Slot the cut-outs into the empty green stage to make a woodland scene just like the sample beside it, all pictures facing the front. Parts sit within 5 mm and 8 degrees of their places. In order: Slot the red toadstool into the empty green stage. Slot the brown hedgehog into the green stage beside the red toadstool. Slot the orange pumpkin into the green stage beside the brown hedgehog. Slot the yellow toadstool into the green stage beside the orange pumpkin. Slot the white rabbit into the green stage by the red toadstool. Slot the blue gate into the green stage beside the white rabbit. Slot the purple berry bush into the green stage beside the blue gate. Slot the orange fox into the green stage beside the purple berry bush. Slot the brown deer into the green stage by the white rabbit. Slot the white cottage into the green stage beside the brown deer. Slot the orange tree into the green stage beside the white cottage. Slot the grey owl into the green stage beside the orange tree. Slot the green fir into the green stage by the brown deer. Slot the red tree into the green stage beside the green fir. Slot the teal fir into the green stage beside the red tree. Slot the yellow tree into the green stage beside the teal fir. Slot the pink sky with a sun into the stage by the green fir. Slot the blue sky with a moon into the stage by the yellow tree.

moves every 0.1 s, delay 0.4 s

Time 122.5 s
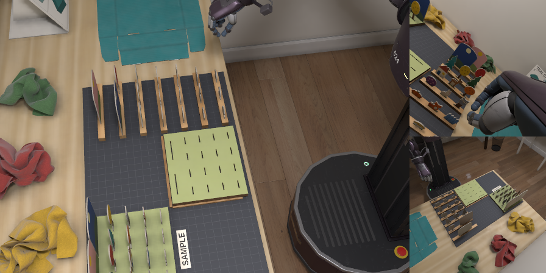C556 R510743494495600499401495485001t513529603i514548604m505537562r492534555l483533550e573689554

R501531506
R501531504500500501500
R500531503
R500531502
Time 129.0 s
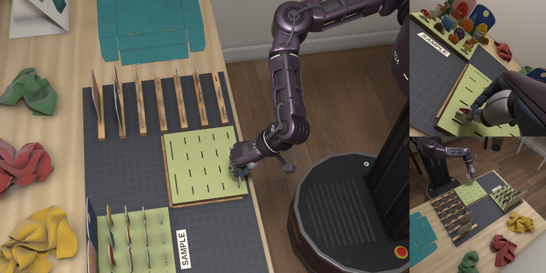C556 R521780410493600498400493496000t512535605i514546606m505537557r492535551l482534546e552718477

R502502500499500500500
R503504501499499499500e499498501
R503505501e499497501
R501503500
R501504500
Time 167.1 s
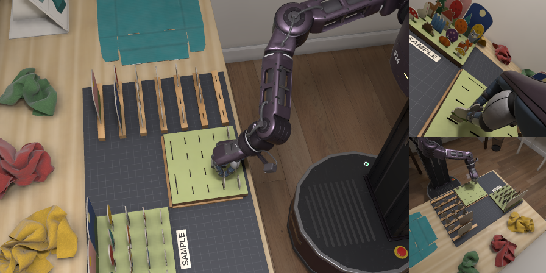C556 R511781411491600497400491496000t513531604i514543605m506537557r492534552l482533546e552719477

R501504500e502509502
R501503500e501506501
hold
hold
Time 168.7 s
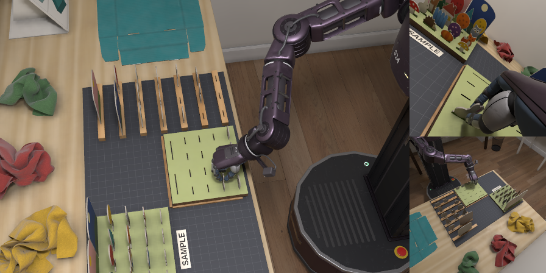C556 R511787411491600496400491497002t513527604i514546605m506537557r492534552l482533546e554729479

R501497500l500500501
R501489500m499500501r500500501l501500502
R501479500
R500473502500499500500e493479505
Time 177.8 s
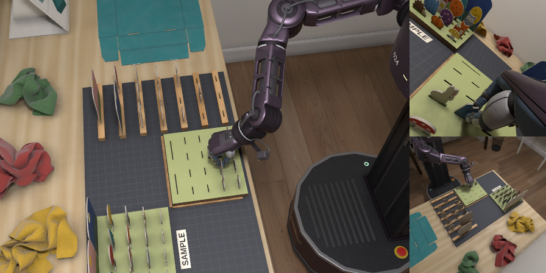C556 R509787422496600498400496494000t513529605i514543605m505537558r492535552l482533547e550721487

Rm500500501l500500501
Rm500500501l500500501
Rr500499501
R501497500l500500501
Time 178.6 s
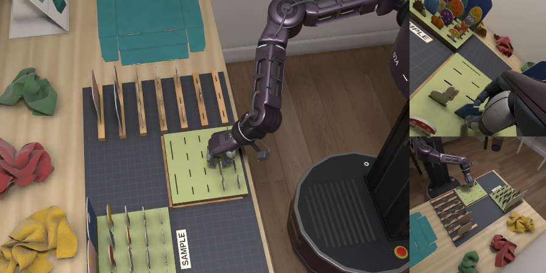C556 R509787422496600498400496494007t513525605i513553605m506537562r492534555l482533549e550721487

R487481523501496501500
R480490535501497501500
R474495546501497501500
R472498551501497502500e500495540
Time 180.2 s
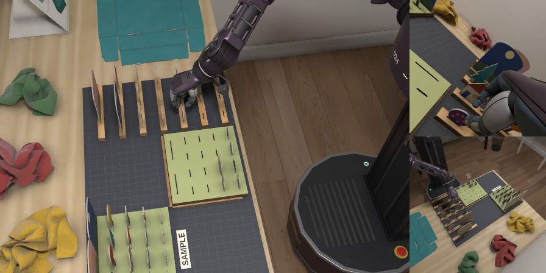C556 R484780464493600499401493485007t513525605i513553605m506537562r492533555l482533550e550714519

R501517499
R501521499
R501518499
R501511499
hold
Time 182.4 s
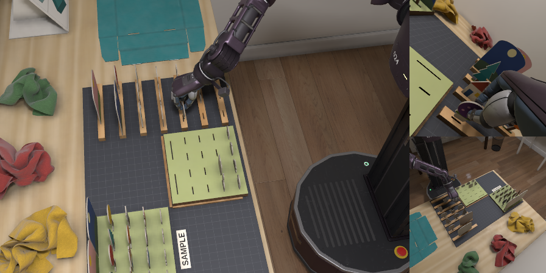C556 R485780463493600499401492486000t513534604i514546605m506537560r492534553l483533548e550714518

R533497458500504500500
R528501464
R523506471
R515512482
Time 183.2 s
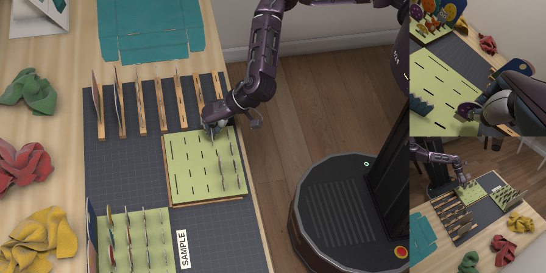C556 R505777438492600500400492496000t513535605i514546606m506537558r491534551l482534546e548713502

hold
R501499500
hold
hold
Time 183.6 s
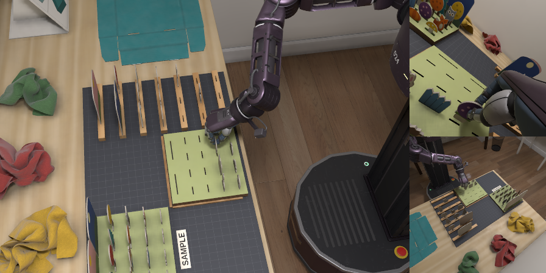C556 R507781435493600500400493495000t513535605i514546606m506537558r491534551l482534546e548716500

R503502500499499503500
R505504501498498505500e500502505
R505505501e500501504
R503503500
R501504499
R501505498
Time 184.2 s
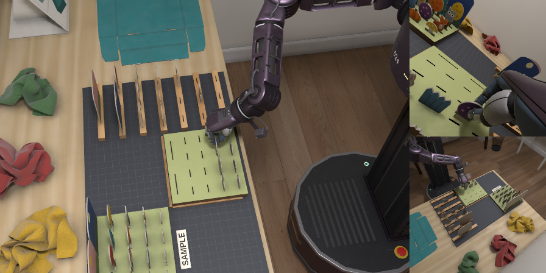C556 R507782435490600499401490495000t513535605i514546606m506537558r491534551l482534546e548717500

R501505499
R501504499
hold
R502501499
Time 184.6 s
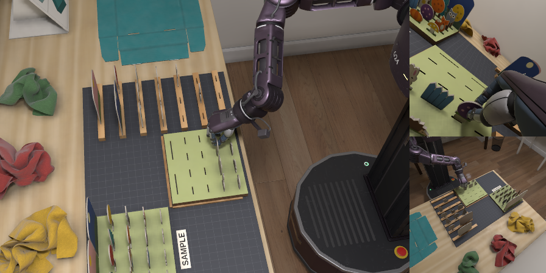C556 R508783436488599498401488494000t513535605i514546606m506537558r491534551l482534546e548717501

hold
hold
hold
R501503500
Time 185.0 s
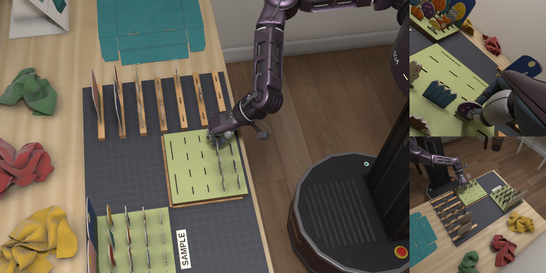C556 R508785436488599498401488494000t513535605i514546606m506537558r491534551l482534546e548719500

R501507500t501505499i500495499
Rt500502500i500498500
R501502499t500499500i500501500
R501500499t500497500i500504500
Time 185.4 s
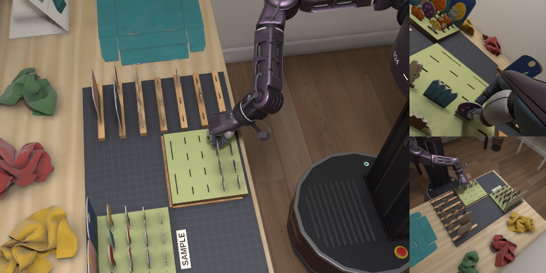C556 R508785436488599498401488494000t513535605i514546606m506537558r491534551l482534546e548719500

Rt500495500i500505500
Rt500491499i499508499m500500502r500500502l500500501
Rt500493499i499505499m500500503l500499502
Rt500496499m500500502l500499502
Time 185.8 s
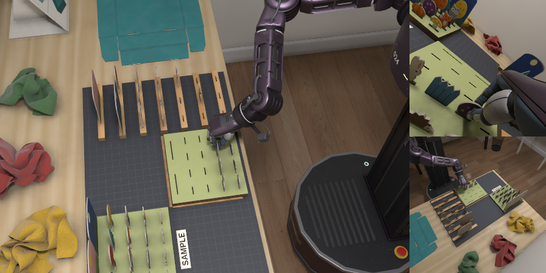C556 R508787436488599498401488494000t512533605i513546606m506537558r491534551l482534546e548720500

Rm500500502r500500502l501499502
Rl500500501
Rl500500501
Rm500500501r500500501l500500501
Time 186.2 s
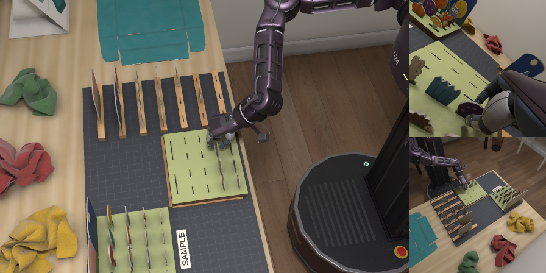C556 R508787436488599498401488494007t512526605i513553605m506537560r491534553l482533548e548720500

R501497499
R501488499
R501478500
R499473505500499500500
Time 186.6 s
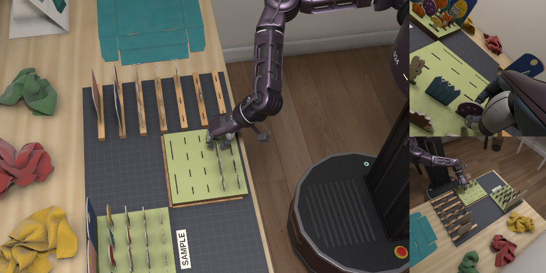C556 R508787436488599498401488494007t512525604i513553605m506537561r491534554l482533549e548720500

R498475513501498499500e499481516
R494481528501497499500e501481529
R491488541501496498500e504484540
R488494552501496498500e508491548
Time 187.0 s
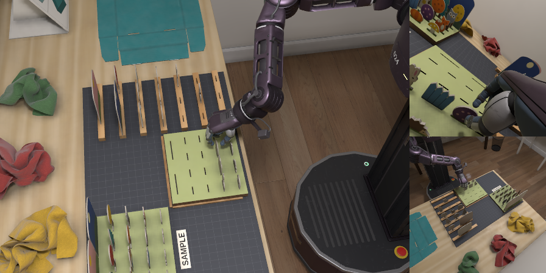C556 R508782436488599498401488494007t512525604i513553605m506537562r491534555l482533550e548718501

R487496557501496498500e511492549
R486497559501497498500e514493549
R487498558501497498500
R487499555
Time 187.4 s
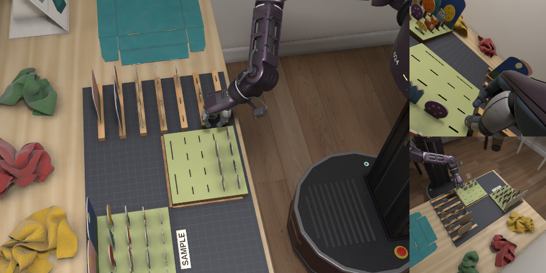C556 R505776448490600498401490489007t512525604i513553605m506537562r491534555l482533550e548711511

R488501550
R492507537e511500522
R496512523
R498510510
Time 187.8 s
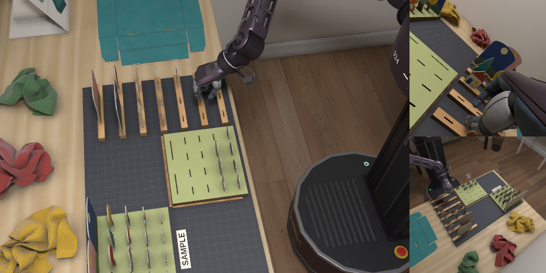C556 R499775470493600499401493485007t512525604i513553605m506537562r491534555l482533550e553709530

hold
hold
hold
hold
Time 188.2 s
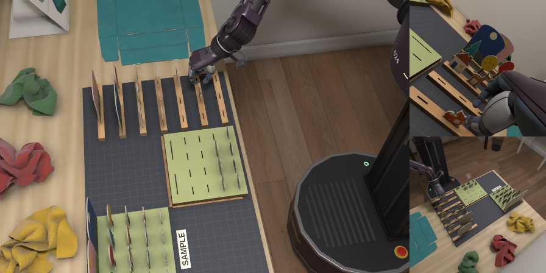C556 R496778484493600499401493484007t512525604i513553605m506537562r491534555l482533550e558709539

hold
R501508499
R501515499
R501519499
R501515499
R502509499
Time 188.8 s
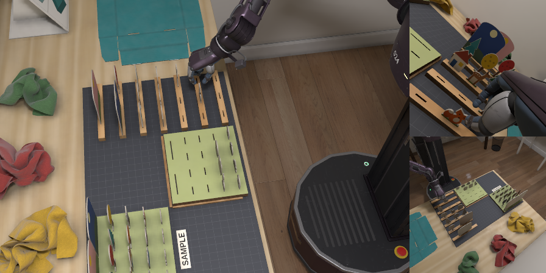C556 R496778484493600499401493485007t512525604i513553605m506537562r491534555l482533550e558710539

hold
hold
Rt500504500i500496500
hold
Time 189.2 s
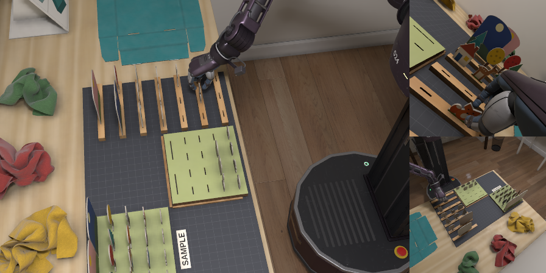C556 R496785484493600499401493485007t512525604i513553605m506537562r491534555l482533550e558714538

Rt500504500i500496500
Rt500504500i500496500
Rt500504500i500496500
Rt500504500i501495500
Rt500504500i501495500
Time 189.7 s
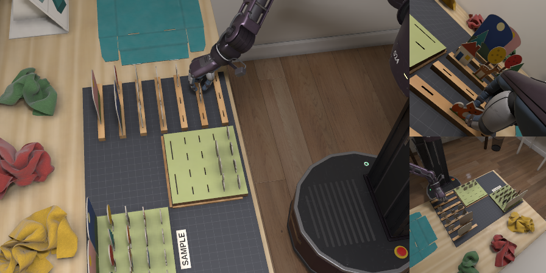C556 R496786484493600499401493485004t513528604i513551605m506537562r491534555l482533550e558714538

Rt500504500i501495500
Rt500502499i500497499
Rt501504498i501495497m500500498r500500498l501500499
R501498500i500497498m500500497l501500498
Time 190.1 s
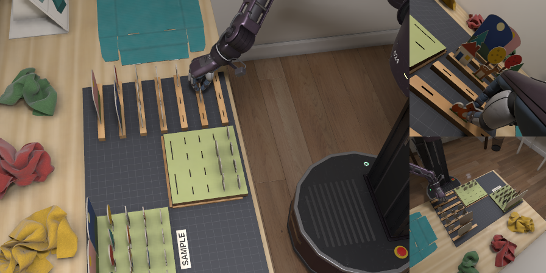C556 R496786484493600499401493485000t513532604i514547605m506537562r491534555l482533550e558714538

R501491500i500498499r500500498
R501482499m500500498r500500498l500500498
R502476496500501501500e500485502
R503477491500503500500
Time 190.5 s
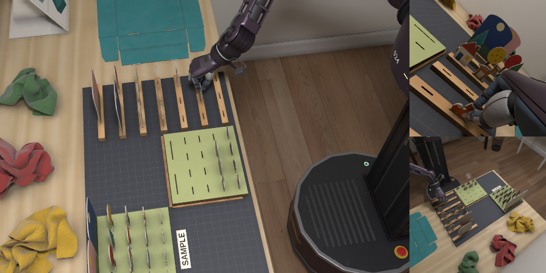C556 R496785484493600499401493485000t513532605i514544606m506537562r491534555l482533550e558714538

R506481479500504500500
R508486468500504500500
R512492456500504500500
R513495451500505500500m500500499r500501499l500501499e484500464
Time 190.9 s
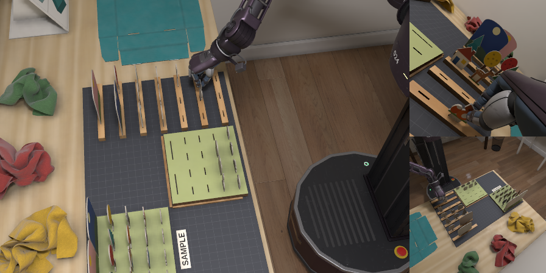C556 R496780484493600499401492485000t513532604i514543605m506537559r492534552l482533547e558711539

R514497449500504500500e484501460
R513498450500504500500e487501460
R512502456e490504463
R509506465
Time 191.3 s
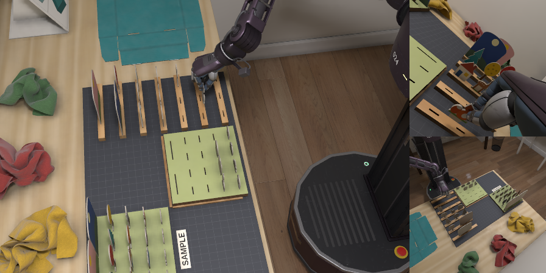C556 R499775473493600499401492490000t513532604i514543605m506537558r492534552l482533547e555709533

R506511479
R503513491
R502510498
hold
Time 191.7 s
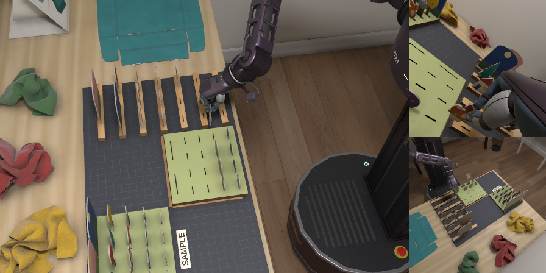C556 R503774455493600500400493496000t513532604i514543605m506537558r492535551l482534546e550709517

hold
hold
hold
R501502499500496499500
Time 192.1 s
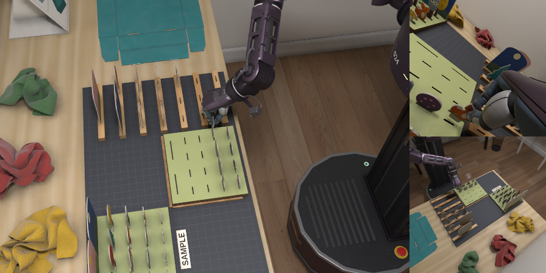C556 R505779449493600500400493496000t513532604i514543605m506537558r492535551l482534546e549713512

R501504499501493497500
R501504499
R501503499
R502504499
R502505499
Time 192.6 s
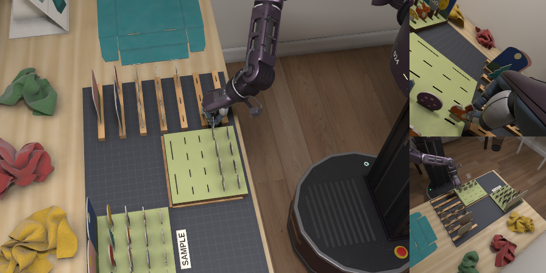C556 R505779449493600500400493494000t513532604i514543605m506537558r492535551l482534546e549713513

R501505499
R501504499
R501503499
hold
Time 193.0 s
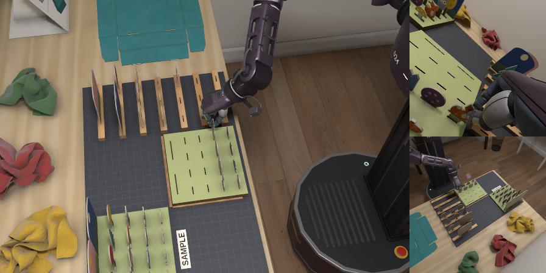C556 R505781449496600500401496489000t513532604i514543605m506537558r492535551l482534546e549713513

hold
hold
R501503499
R501506499t500504499i500499499
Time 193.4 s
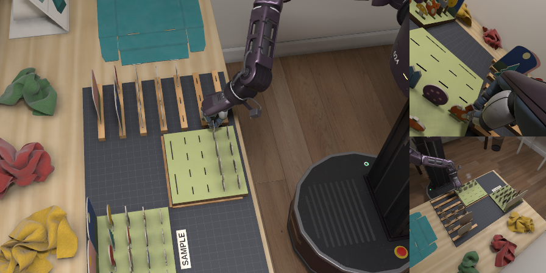C556 R505783449496600500401496489000t513532604i514543605m506537558r492535551l482534546e549715513

R501506499t500501500i500499500
Rt500499500i500501500
Rt500497500i499504501
Rt500495500i499506501
Rt500492500i498513500m500500502r500500502l500500501
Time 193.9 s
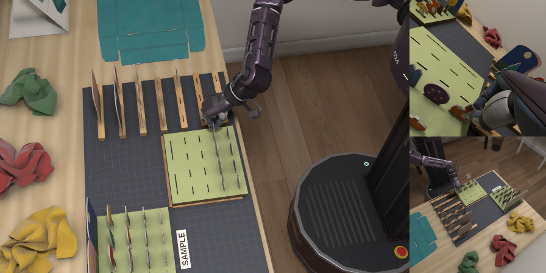C556 R505784449496600500401496490000t513532604i514543605m506537558r492535551l482534546e549716512

Rt500495500i499509500m500500503l501499502
Rt500499500m500500504
Ri500502499r500500502l501499502
hold
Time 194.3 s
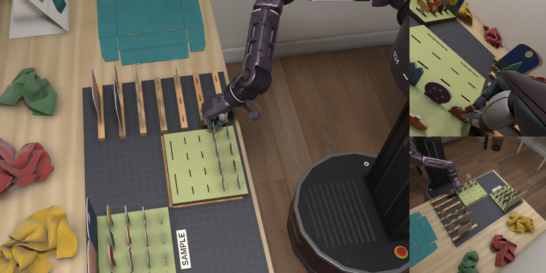C556 R505785449496600500401496489000t513529605i514545606m506537558r492535551l482534546e549716512

Rl500500502
Rr500499501
R501497500
R501488500e500490503
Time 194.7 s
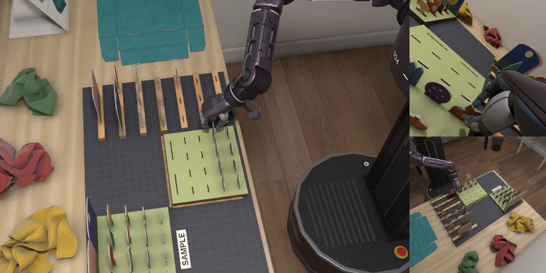C556 R505785449496600500401496489007t513525605i513553605m506537562r492535554l482533549e549716512

R501479500e499484502
R496474503500499500500
R489476509500498501500
R477479519
R467486528500498501500
R459489534
